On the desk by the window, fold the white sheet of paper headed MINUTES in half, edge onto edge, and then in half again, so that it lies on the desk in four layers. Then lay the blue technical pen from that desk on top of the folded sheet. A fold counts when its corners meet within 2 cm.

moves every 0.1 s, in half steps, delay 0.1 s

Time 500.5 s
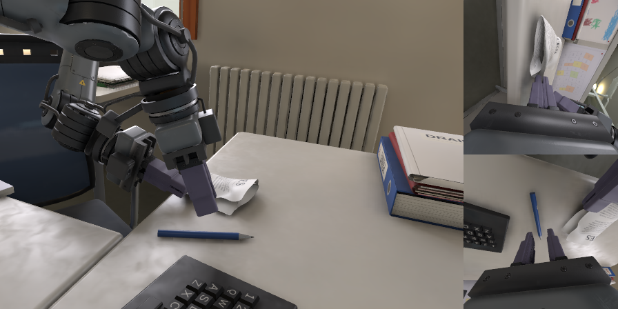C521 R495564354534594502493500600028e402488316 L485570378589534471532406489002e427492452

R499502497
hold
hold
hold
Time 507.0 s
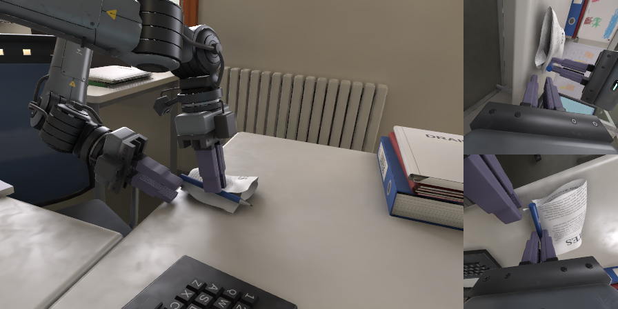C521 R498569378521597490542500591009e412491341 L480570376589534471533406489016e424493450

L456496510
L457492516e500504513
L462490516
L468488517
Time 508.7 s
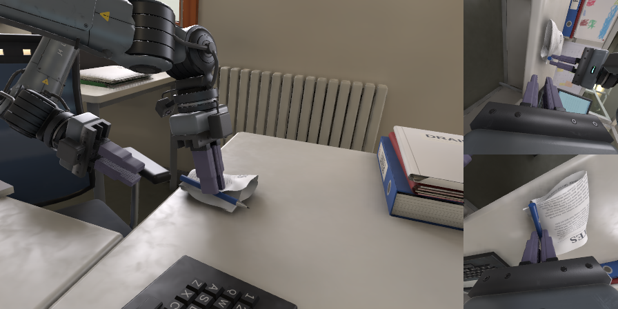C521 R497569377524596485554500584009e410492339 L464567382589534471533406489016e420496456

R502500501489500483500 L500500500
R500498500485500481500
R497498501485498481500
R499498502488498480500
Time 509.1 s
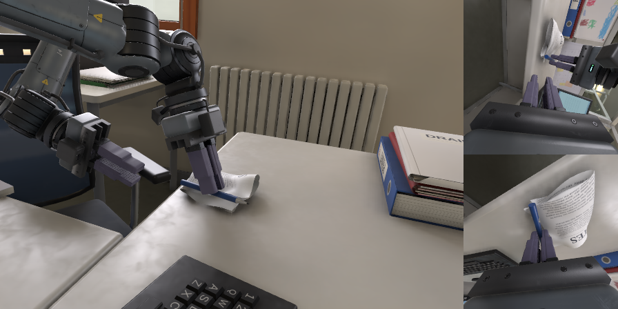C521 R497569377535591476556500583009e412490334 L464567382589534471533406489016e420496456

R499500502489498483500
R499500502491498486500
R500500500495500493500
hold
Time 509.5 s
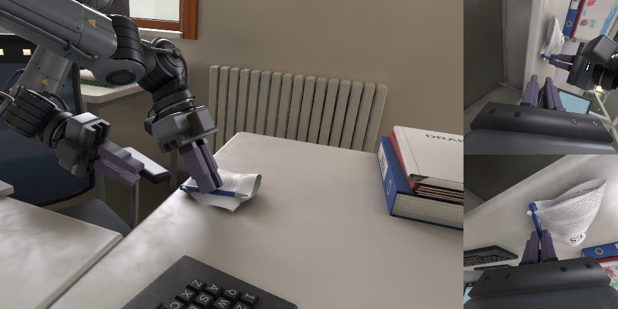C521 R496569377547583470555500584009e416487331 L464567382589534471533406489016e420496456

hold
R500496504500496500500
R501492507498494499500
R502488508499492497500
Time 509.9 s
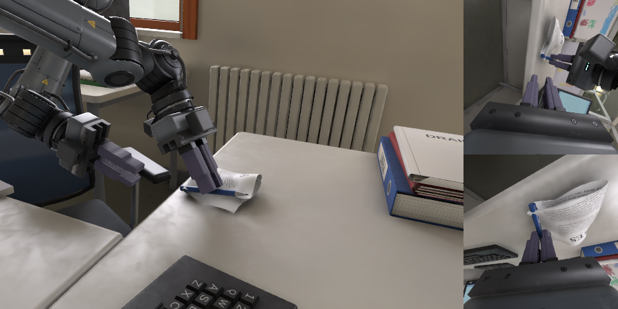C521 R496568377548582469554500584009e417487331 L464567382589534471533406489016e420496456

R503486511499490497500e509490487
R504488514500486500500
R508490515501484503500
R506496519503482506500
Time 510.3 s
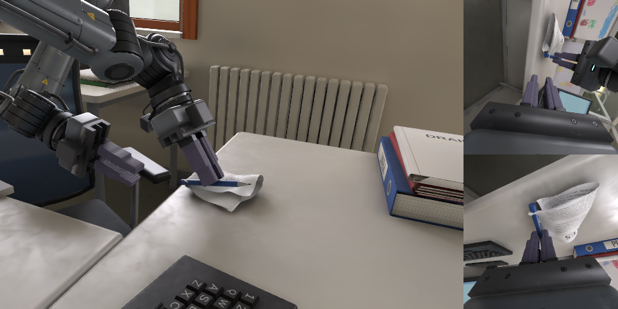C521 R497566380551581473547500588009e418485329 L464567382589534471533406489016e420496456

R506500519505480512500
R505506512506486515500
R504508505507494517500
R503512504507498520500
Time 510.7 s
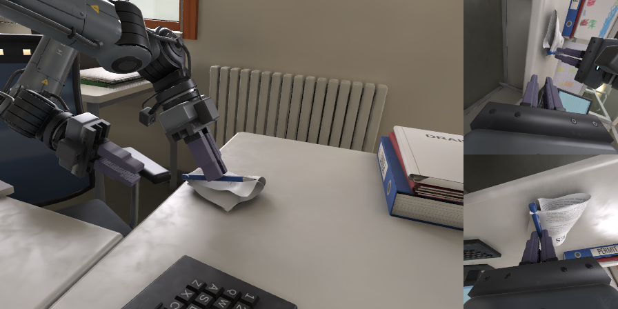C521 R498566383548586481535500593009e417486329 L464567382589534471533406489016e420496456

R502514501509500521500
R500514500508500518500
R499512497506500515500
hold
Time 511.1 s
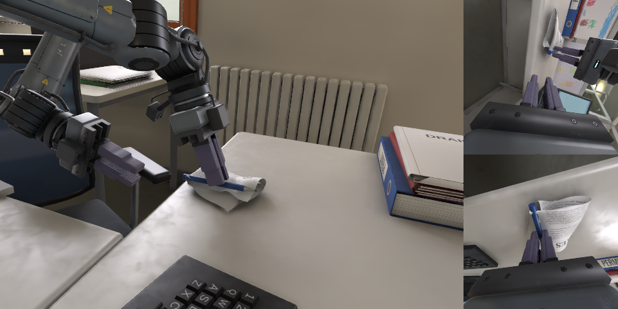C521 R499568383535593487535500594009e414489335 L464567382589534471533406489016e420496456

R500502500
hold
hold
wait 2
R500494500498500499500
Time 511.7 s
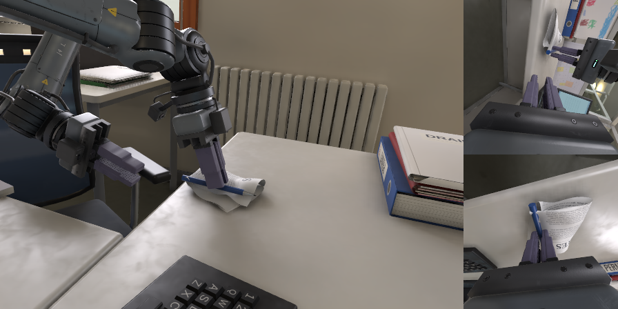C521 R499569383532594488535500594009e414489337 L464567382589534471533406489016e420496456

R501488503499500497500
R501484503498500495500
R501482503497500494500
R503478504497500494500
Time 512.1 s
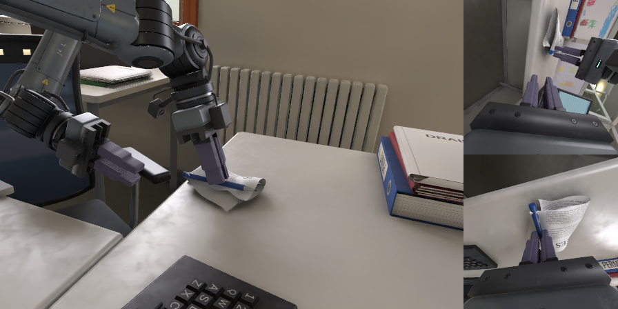C521 R499567384534593488535500594009e414489336 L464567382589534471533406489016e420496456

R503474504498500495500
R502476505498500495500
R501478507498500495500
R502478508
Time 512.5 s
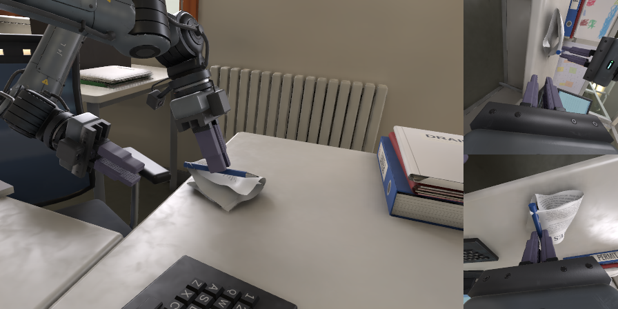C521 R499562385538591486535500594009e414489334 L464567382589534471533406489016e420496456

R503480506499500497500
R502484505
R501490503498500499500
R501496503
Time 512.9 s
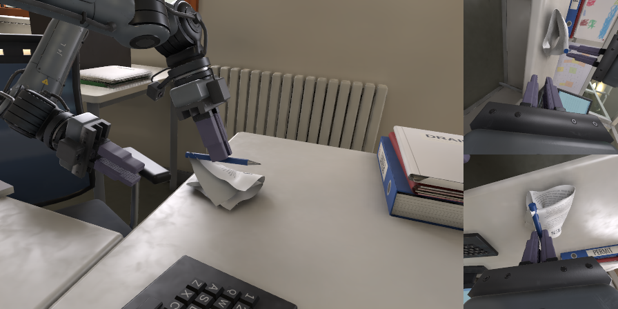C521 R500558386540590485535500594009e414489333 L464567382589534471533406489016e420496456

hold
hold
hold
R500502500501500503500 L508500507500500500497
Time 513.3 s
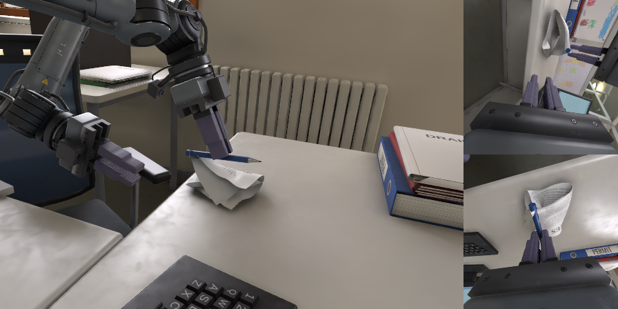C521 R500557386540590485534500594009e415489333 L464567382589534471533406489016e420496456

R500504500503500506500 L517498511500500500494e507502517
R502506501505500512500e498504520 L526498519e514500524
R500508500506500515500 L532498524500500500491
R500506500504500514500 L539496528
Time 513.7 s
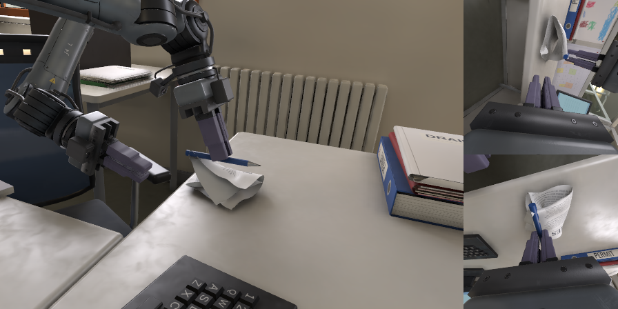C521 R500558386534593487534500594009e414489336 L468566385589534471533406489004e422496459

R500506500503500511500 L542496527
L544500519
L547502510500500500495
R501500498500500500500 L547506505
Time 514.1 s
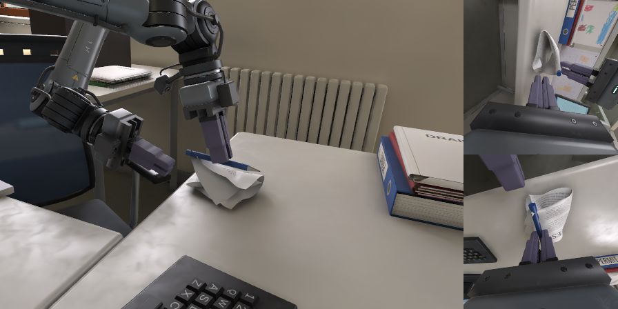C521 R500559387528595489534500594009e414490340 L478566390589534471532406489000e428494464

R500500500 L546510502
L537520499
L522528496
L506528497
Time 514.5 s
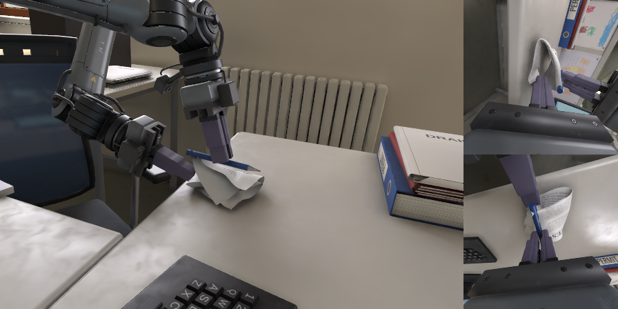C521 R500559387528595489534500594009e414490340 L487569390589534471532406489000e430493464

L500524500
hold
L500504500
hold
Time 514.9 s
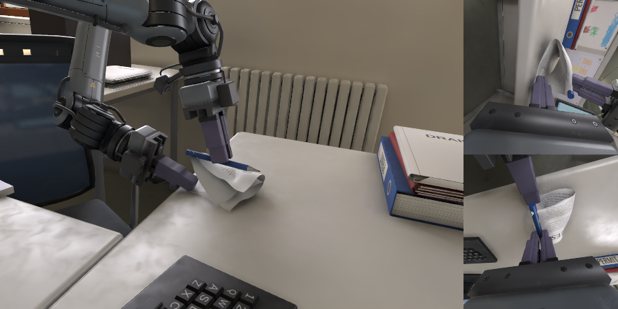C521 R500559386528595489534500594009e414490340 L487573389589534471532406490000e427494460

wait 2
R504500497
R509500496
R515500494
R520500493
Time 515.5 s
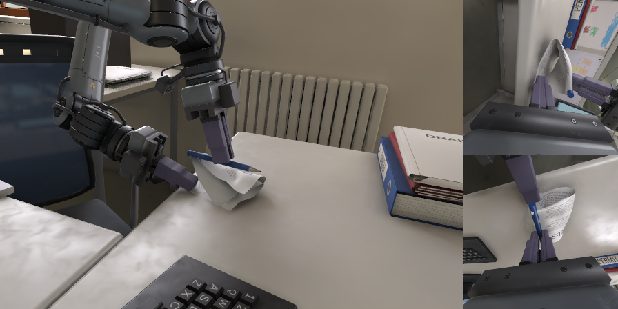C521 R501559386528595489534500594009e415490340 L488573389589534471532406490000e427494460

R522500494
R520500493
R516500495
R512502495
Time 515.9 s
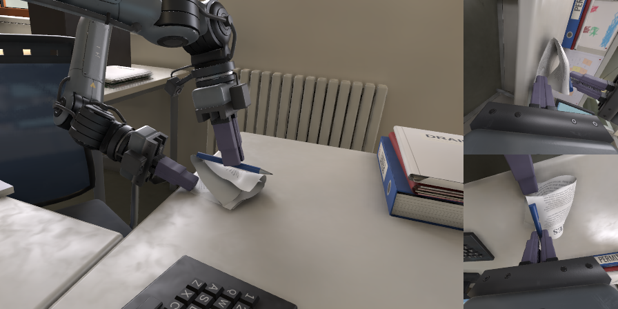C521 R505559384528595489535500594009e418488341 L488573389589534471532406490000e427494460

hold
hold
hold
hold
hold
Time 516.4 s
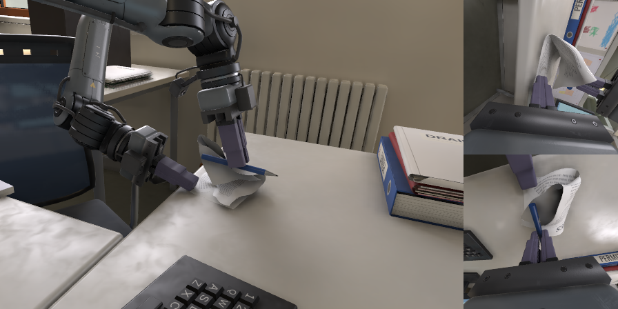C521 R507559384528595489534500594009e419488342 L488573389589534471532406490000e427494460

R499492493500498500500
R498482483
R494480474500496500500
R489484467500492500500 L499502502
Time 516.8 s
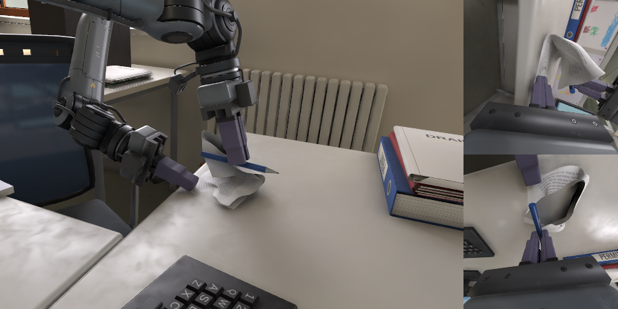C521 R506557381529595490533500594009e418488340 L488573389589534471532406490000e427494460

R486494458499490497500
R484502453499488497500
R481510451499488497500
R482512449499488497500e477496449
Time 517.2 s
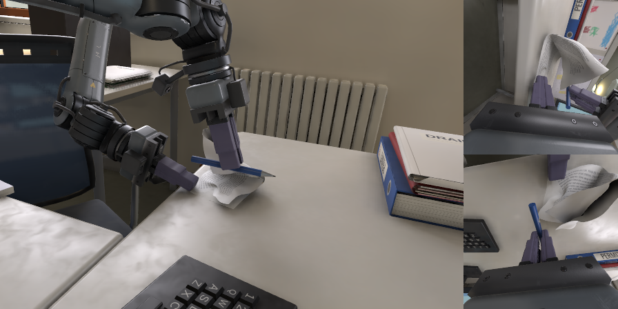C521 R503556372531595492526500597009e412490334 L488573390589534471532406490000e427494460

R481516451499486497500e478494447
R483516452499486497500
R481522456501486498500
R482528454501486498500
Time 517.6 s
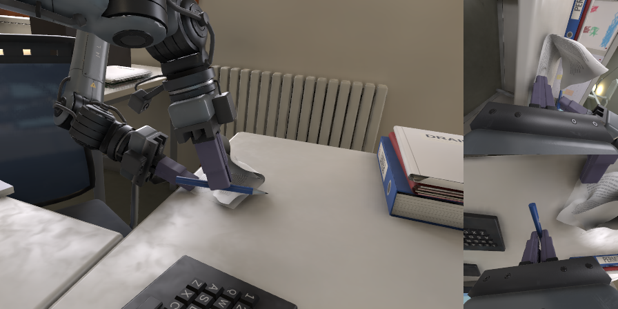C521 R499559361534594495515500599009e407489323 L488573390589534471532406490000e427494460

R483534456499486497500
R483536464498488499500
R488538475500494500500
R494538485
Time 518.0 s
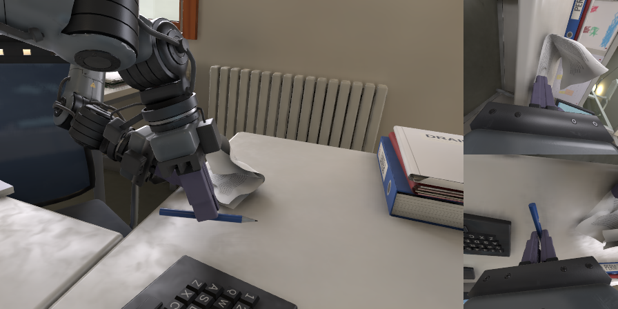C521 R496567352535594497506501600009e403487315 L488573390589534471532406490000e427494460

R499534493
R499526497500498500517
R498514499
hold
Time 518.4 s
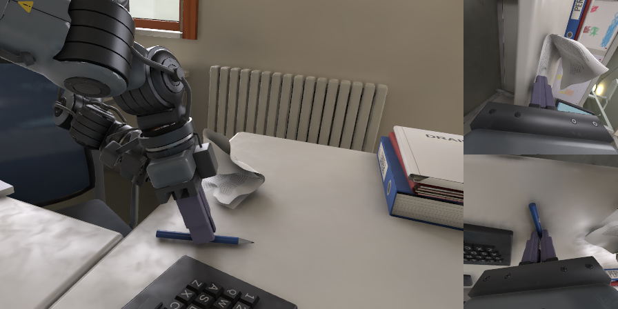C521 R495574351535594498505500600009e403487315 L488573390589534471532406490000e427494460

R500500500
hold
hold
R499492502
R499480502
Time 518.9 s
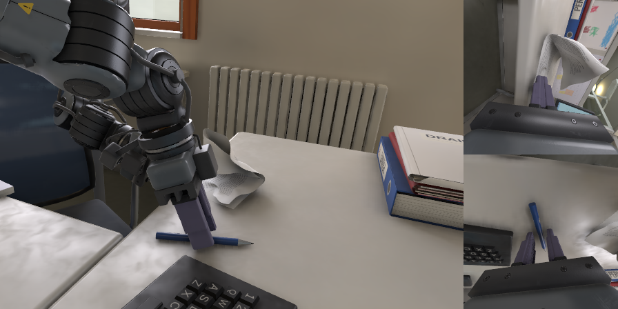C521 R495574351535594498505500600026e403487315 L488573390589534471532406490000e427494460

R499468502
R498460504
R500458509
R500458513e501498498
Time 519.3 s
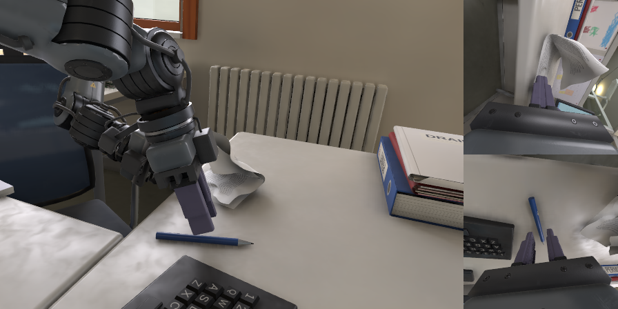C521 R495567351535594498505500600026e402487314 L488573389589534471532406490000e427494460

R501468514
R501480512
R501490507
hold
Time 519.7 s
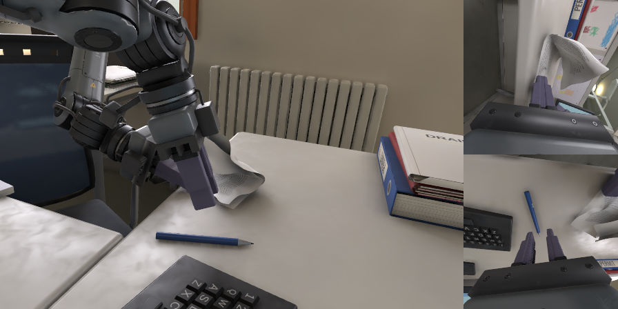C521 R495560354535594498505500600026e402487314 L488573389589534471532406490000e427494460

R500500500
hold
hold
hold
L500494500
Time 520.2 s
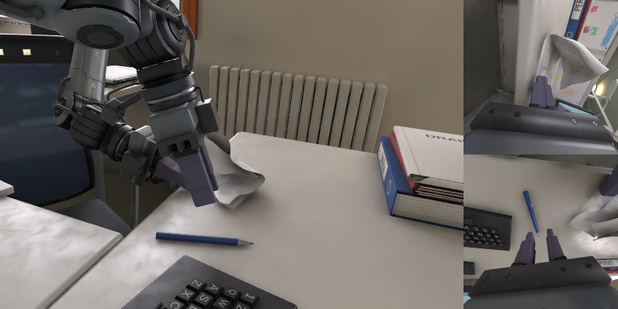C521 R495560354535594498505500600026e402487315 L488573390589534471532406490000e427494460

L500486500
L505478498e525492513
L511476497
L521484491
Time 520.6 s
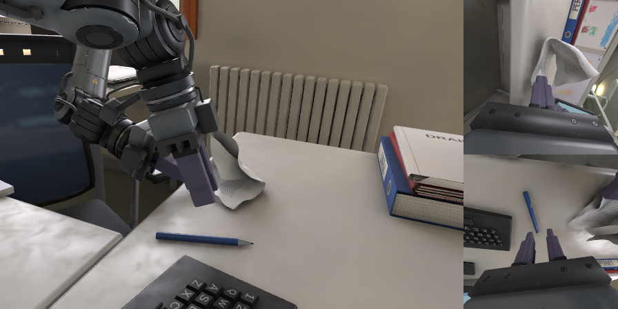C521 R495560354535594498505500600026e402487315 L488570389589534471532406489000e430493462

L528496490
L525510491
L517522493
L505524496
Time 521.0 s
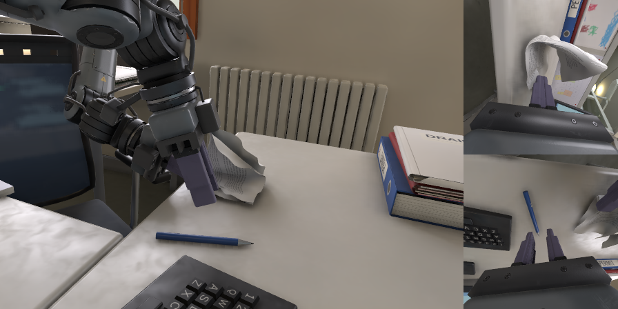C521 R495560354535594498505500600026e402487315 L494570387589534471532406489000e432492461

L498518499
L491512504
L485504508
L472502510
